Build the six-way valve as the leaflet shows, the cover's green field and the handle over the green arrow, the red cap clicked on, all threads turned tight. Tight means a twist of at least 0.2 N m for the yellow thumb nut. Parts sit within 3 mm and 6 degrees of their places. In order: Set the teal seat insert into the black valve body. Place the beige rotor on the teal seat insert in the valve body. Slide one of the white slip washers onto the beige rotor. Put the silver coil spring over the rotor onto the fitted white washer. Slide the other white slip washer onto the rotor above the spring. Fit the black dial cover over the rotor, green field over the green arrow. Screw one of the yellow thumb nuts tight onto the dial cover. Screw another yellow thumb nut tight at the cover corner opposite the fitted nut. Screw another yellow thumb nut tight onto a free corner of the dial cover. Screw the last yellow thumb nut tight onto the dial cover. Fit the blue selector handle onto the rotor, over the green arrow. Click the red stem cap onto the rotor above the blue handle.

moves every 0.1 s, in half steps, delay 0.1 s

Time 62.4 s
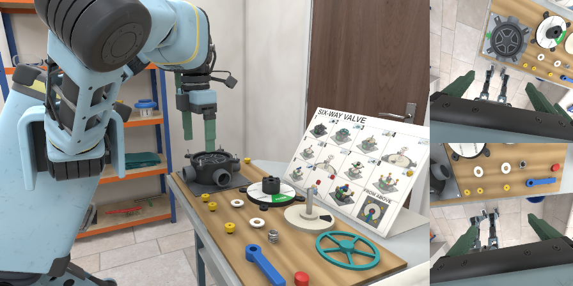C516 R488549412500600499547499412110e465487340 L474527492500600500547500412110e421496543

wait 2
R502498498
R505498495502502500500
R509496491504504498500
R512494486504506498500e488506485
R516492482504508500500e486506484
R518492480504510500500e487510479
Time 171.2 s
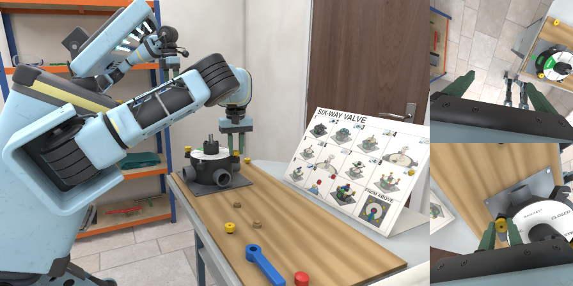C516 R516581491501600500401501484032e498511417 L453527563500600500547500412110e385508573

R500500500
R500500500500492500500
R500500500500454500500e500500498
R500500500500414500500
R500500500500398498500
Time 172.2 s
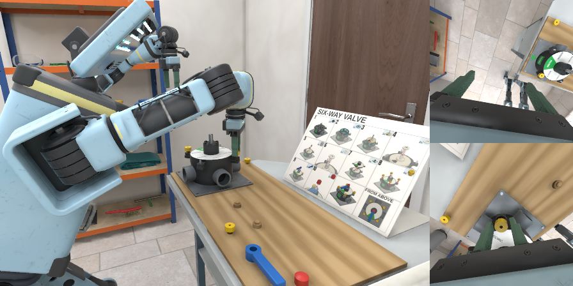C516 R516581491500600500494500400035e501517416 L453527563500600500547500412110e385508573

R500500500500394498500e505514495
R500502500500394498500
R500500500500394498500e504510500
R500500500500394500500
R500500500500394500500
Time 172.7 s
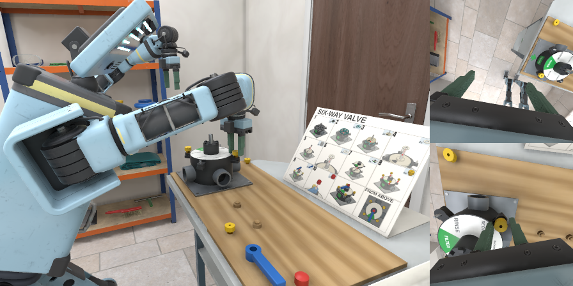C516 R516581491500600500581500442035e503521415 L453527563500600500547500412110e385508573

R500502500500394500500e502508500
R500500500500394498500
R500498500500394498500
R500500500500394500500e502510500
R502500500502394500500
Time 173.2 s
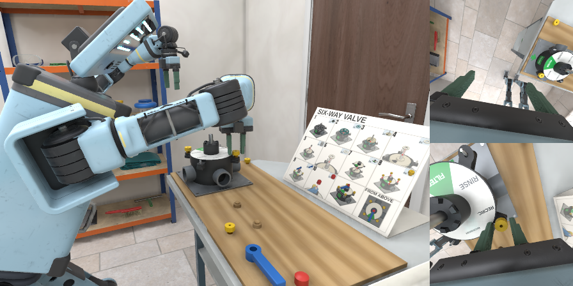C516 R516581491500600500593500538035e503524415 L453527563500600500547500412110e385508573

R500500500502394498500
R500500500500394498500e502508498
R500502500500394498500
R500500502500394500500
R500502500500394500500e504510500
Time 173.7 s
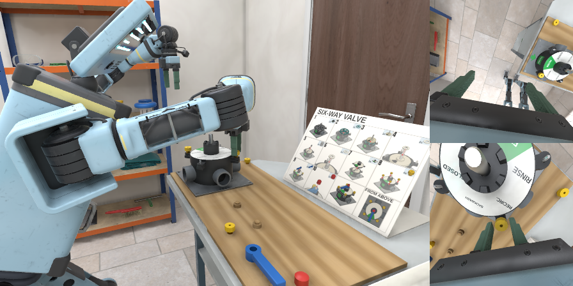C516 R516581491500600500527500596035e504526415 L453527563500600500547500412110e385508573

R500500500502394498500
R500500500502394498500e502504500
R500500500500394498500
R500498500500394498500
R498500500500400500500e500502502
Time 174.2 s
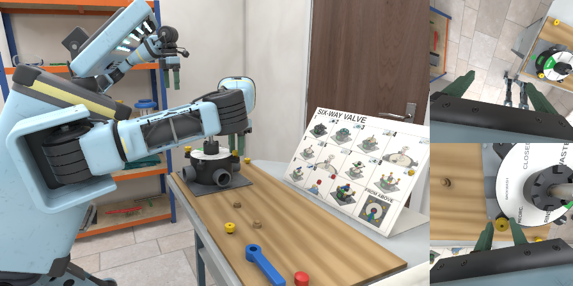C516 R516581491500600500426500567035e505530415 L453527563500600500547500412110e385508573

R500502500500438500500
R500500500
hold
R500500500500500500500
R500500500
hold
R500500500500500500465
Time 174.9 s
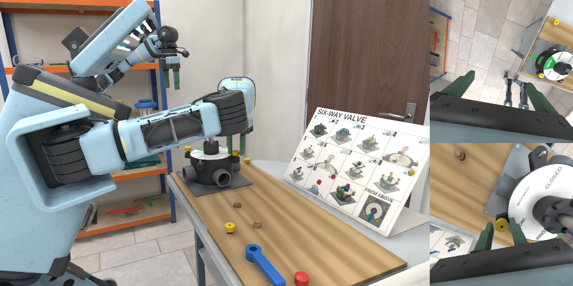C516 R516581491500600500410500544035e505529415 L453527563500600500547500412110e385508573

hold
hold
hold
R502500500500508500500
R502500500500546500500
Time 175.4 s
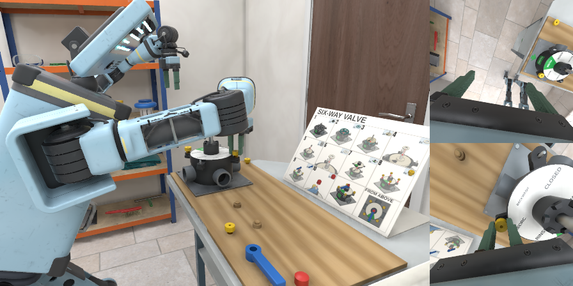C516 R516581491500600500410500545024e505529415 L453527563500600500547500412110e385508573

R502500500500586500500
R502500500500604500500e500490498
R502500500500606502500
R502500500500606502500
R502500500500608502500e500492500
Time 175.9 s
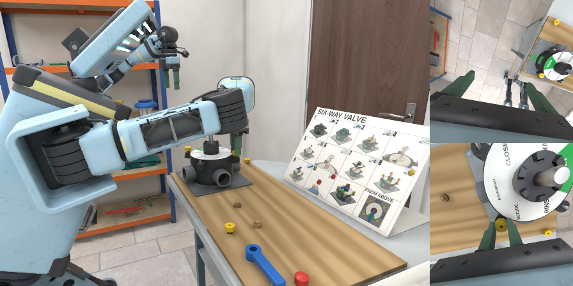C516 R516582491501600500472500596024e504528415 L453527563500600500547500412110e385508573

R502500500500608502500
R502500500500606502500e498488500 Le502500500
R502500498500606502500
R502500498500608502500e498490502
R502500498500608502500
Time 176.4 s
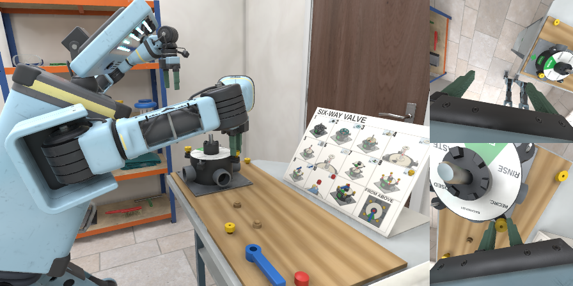C516 R516582492501600500574499568024e504525415 L453527563500600500547500412110e385508573

R502500498500608502500e498490500
R502500498500608502500
R502500498500608502500e496486502
R502500498500608504500
R502500498500608504500e496486500
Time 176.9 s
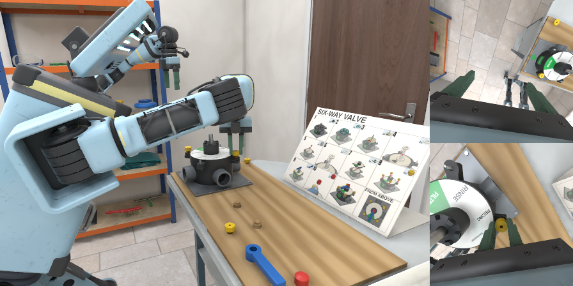C516 R516582492501600500599499483024e503523415 L453527563500600500547500412110e385508573

R502500498500608502500
R500500498500606502500
R500500498500606502500e496488502
R500500498500608504500
R500500500500608504500e494486501
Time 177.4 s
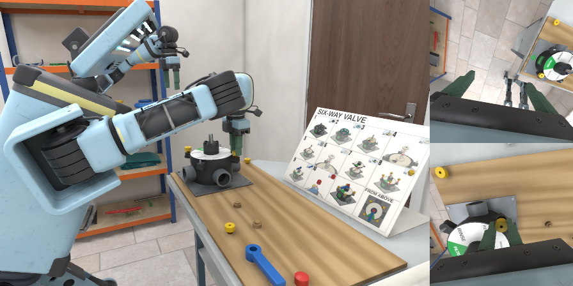C516 R516582491501600500538499407024e502520416 L453527563500600500547500412110e385508573

R500500500500606502500
R500500500500606502500e492482501
R500500500500606502500
R500500500500606502500
R500500500500608502500e490480503
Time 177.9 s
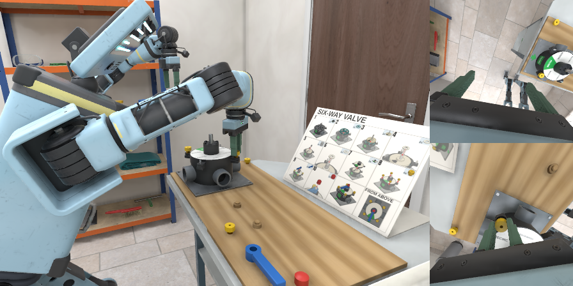C516 R516582491500600500442500419024e500515417 L453527563500600500547500412110e385508573

R500500500500606502500
R500500500500598502500
R500500500500562502500
hold
hold
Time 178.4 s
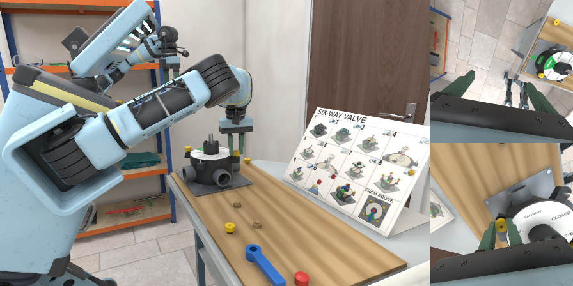C516 R516582491501600500401501483024e498512417 L453527563500600500547500412110e385508573

hold
R500500500500500502511
hold
hold
R500500500500500500500
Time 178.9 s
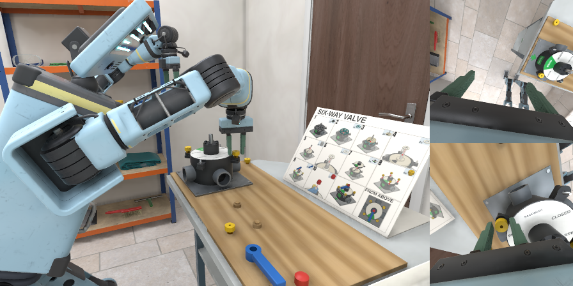C516 R516582491500600500401500484035e498512417 L453527563500600500547500412110e385508573

R500500500500476500500
R500500500500434500500e502504498
R502500500500404498500
R500500500500394498500
R500502500500394500500
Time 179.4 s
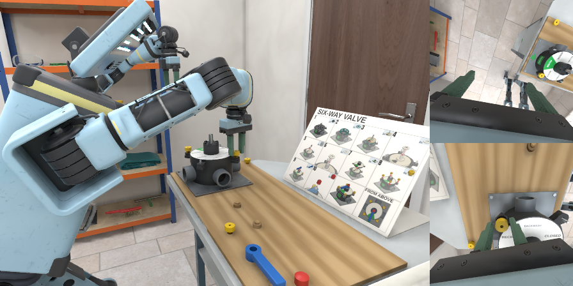C516 R516582491500600500430500428035e500515417 L453527563500600500547500412110e385508573

R500500500500394500500e507516495
R500500500500394498500
R500500500500394498500e506514497
R500502500500394500500
R500500500500394500500e504510498
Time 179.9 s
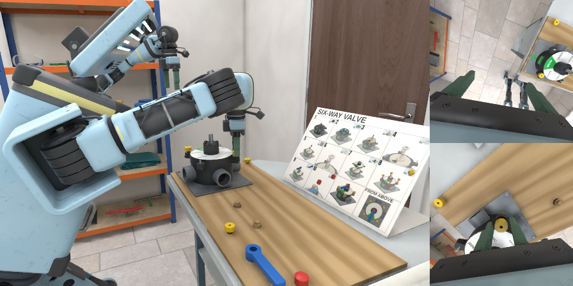C516 R516582491500600500514500401035e501518416 L453527563500600500547500412110e385508573

R500500500500394500500
R498498500502394500500
R500500500502394498500e504508500
R500502500500394498500
R500500500500394498500
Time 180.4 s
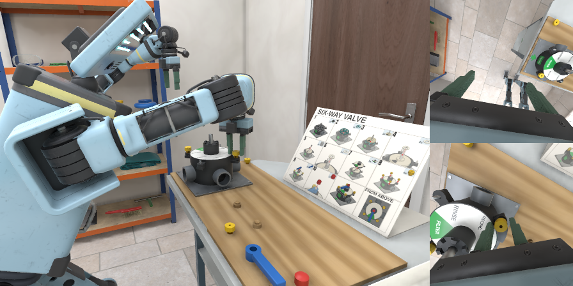C516 R516582491500600500595500468035e503522415 L453527563500600500547500412110e385508573

R500500500500394500500e504514498
R502500500500394498500
R500500500500394498500e502508498
R500500500500394500500
R500500500500394500500e502510500
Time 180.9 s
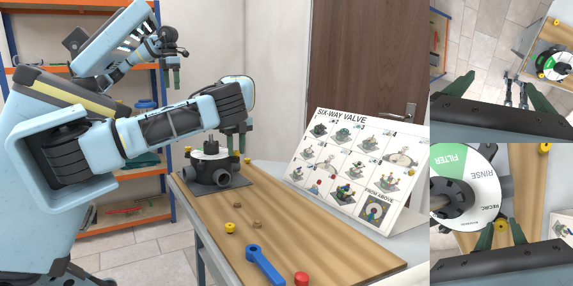C516 R516582491500600500583500555035e504525415 L453527563500600500547500412110e385508573

R500502498500394498500
R500500500502392498500e502504500
R500500500502394500500
R500500500500394500500
R500502500500394498500e502504502
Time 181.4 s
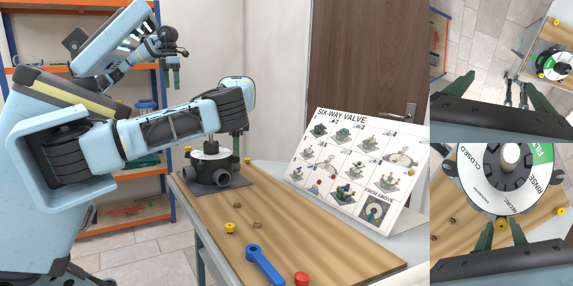C516 R516582491500600500488500599035e505529415 L453527563500600500547500412110e385508573

R500500500500394498500
R500498500500394498500
R500502500500394500500e502510498
R500500500502418500500
R500500500500462500500
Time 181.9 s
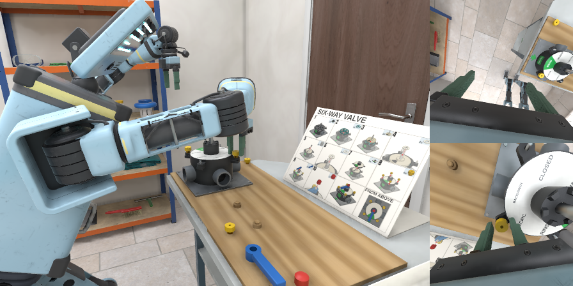C516 R516582491500600500415500553035e505530415 L453527563500600500547500412110e385508573

R500498500500490500500
hold
hold
R500500500500500500465
hold
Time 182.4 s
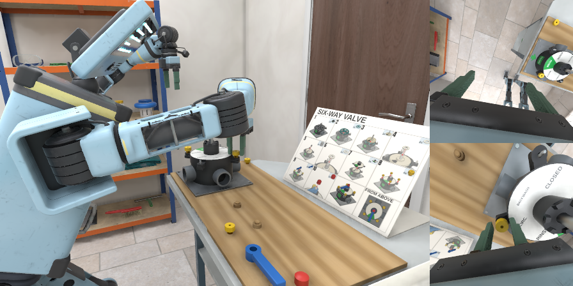C516 R516582491500600500411500545035e505530415 L453527563500600500547500412110e385508573

hold
R502500500
R502500500500526500500
R502500500500568500500e498490502
R502500500500596500500
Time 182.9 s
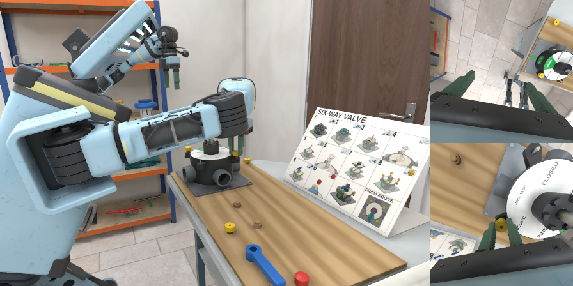C516 R516582491500600500418500557024e505530415 L453527563500600500547500412110e385508573

R502500500500606500500
R502500500498608502500e498492502
R502500500500610502500
R502500500500610502500
R502500500500608502500e498488500 Le500500500
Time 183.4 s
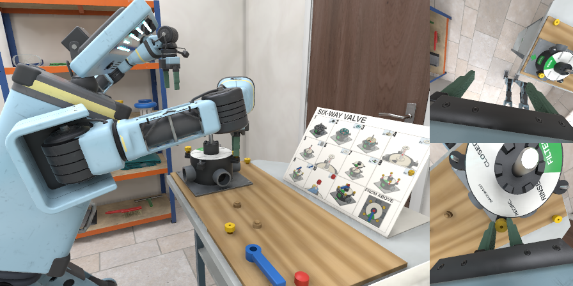C516 R516582491500600500504500600024e504528415 L453527563500600500547500412110e385508573

R502500498500606502500
R502500498500606502500
R502500498500608502500e498490502
R502500498500608502500
R502500498500608502500e498490500
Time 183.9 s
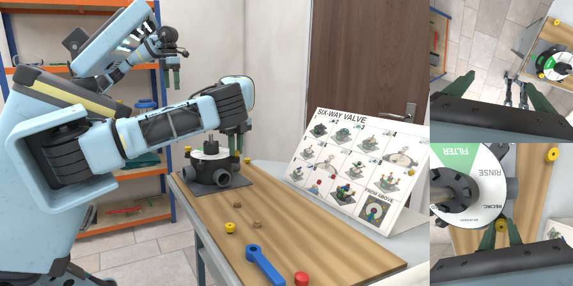C516 R516582492501600500591499541024e504525415 L453527563500600500547500412110e385508573

R502500498500608502500
R502500498500608502500e496486502
R502500498500608504500
R502500498500606504500e496486500
R500500498500606504500
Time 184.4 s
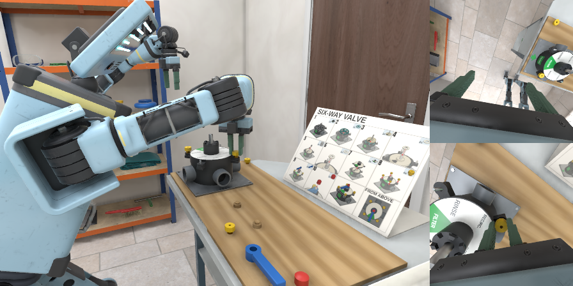C516 R516582492501600500588499452024e503523415 L453527563500600500547500412110e385508573

R500500498500608502500
R500500498500608504500e496488502
R500500498500606504500
R500500498500608502500e494484503
R500500500500608502500
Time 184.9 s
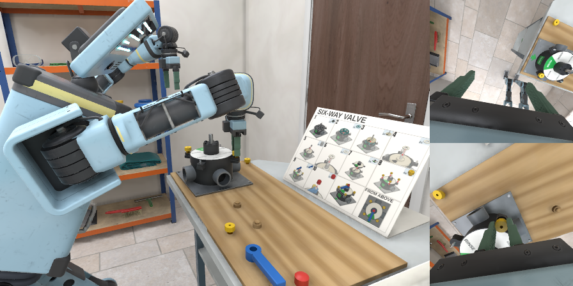C516 R516582491501600500496500400024e501518416 L453527563500600500547500412110e385508573

R500500500500608502500e492484503
R500500500500584502500
R500500500500542502500
R500500500500514500500
hold
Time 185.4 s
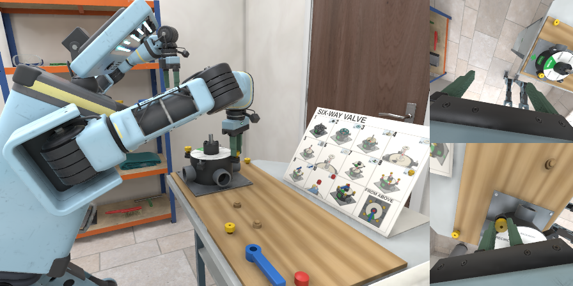C516 R516582491500600500443500418024e500516416 L453527563500600500547500412110e385508573

hold
R500500500502504500518
hold
hold
hold
R500488500500498500500
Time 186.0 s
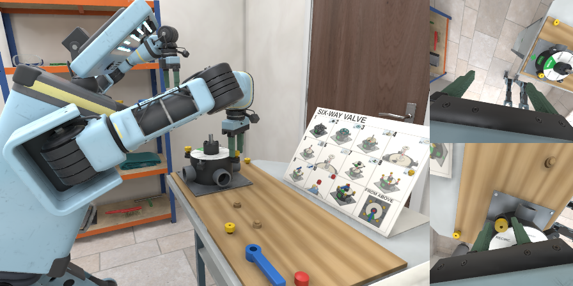C516 R516582491500600500442500419042e500516416 L453527563500600500547500412110e385508573

R500468498500496500500
R498462484500488500500
R495472460500474500500
R493486442500468500500e511482442
R492498434500466500500e512486434
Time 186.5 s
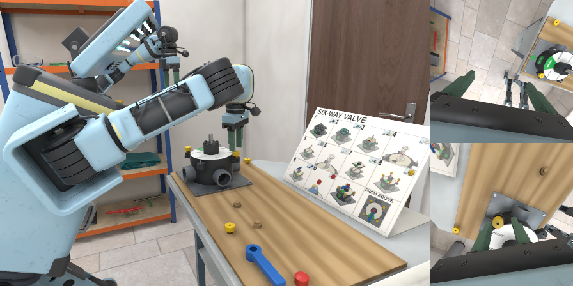C516 R516575487500600500451500413042e501513411 L453527563500600500547500412110e385508573

R492508431500464500500e514496430
R491518427498464500500e513506428
R491522425498466500500e509506426
R491522427500466500500
R491520429500466500500
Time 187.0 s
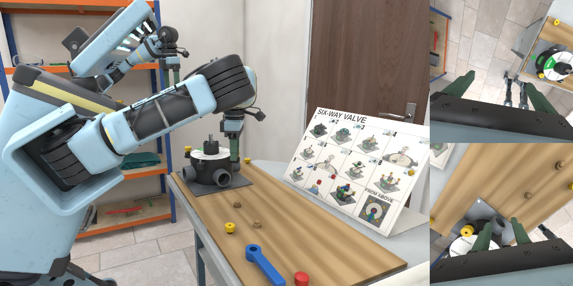C516 R513579466500600500485500401042e504512387 L453527563500600500547500412110e385508573

R491522429500466500500
R492522431500466500500
R492522431498466500500
R491522429498466500500e492516432
R491522429500466500500e486512431
